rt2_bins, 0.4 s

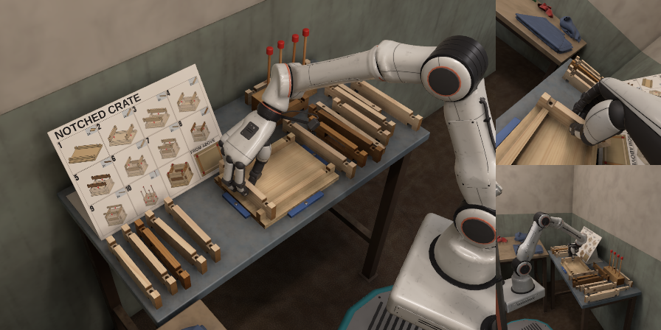R 617 95 861, 3 6 -100, 31 95 7, 10, tips 21 50 176, 33 82 178, 8 81 178, -15 61 79, -31 59 72. Base. Camera 133 920 1925, 35 -60 -72, -87 -50 0

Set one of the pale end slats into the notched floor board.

0 128 128 124 128 128 128 255 127 107 135 130 139 132 128 139 133 128 128 128 128 128 128 128 128 128
